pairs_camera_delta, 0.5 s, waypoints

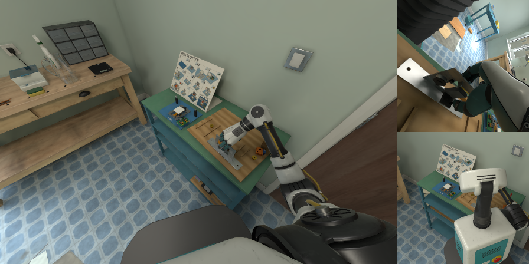R 138 66 688, -25 42 87, -78 45 -44, 34, tips 15 23 124, 24 72 125, 6 72 125, -10 40 66, -22 39 59. Base. Head -15 48. Camera 655, 0 -65 -76

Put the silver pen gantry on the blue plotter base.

position x=+0 y=+0 z=+0 rotation rx=+0.0 ry=+0.1 rz=+0.0 grip=-12 thumb thumb_x=+0 thumb_y=+7 thumb_z=+0 index index_x=+0 index_y=-7 index_z=+0 middle middle_x=+0 middle_y=-7 middle_z=+0 ring ring_x=+0 ring_y=+0 ring_z=+0 little little_x=+0 little_y=+0 little_z=+0 | base forward=+0 left=+0 turn_left=+0.0
